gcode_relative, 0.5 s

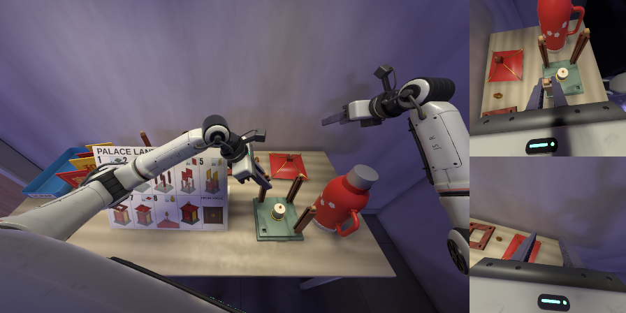R 743 -169 264, 64 31 -71, 43 -90 0, 60. L 470 20 156, 19 -55 -81, -95 -32 0, 19. Base. Camera 147 25 586, 67 22 -71, 31 -95 0

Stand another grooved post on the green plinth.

T2 G91 G1 X0.3 Y0.1 Z-6.4 A0.0 B0.0 C0.0 S38.1
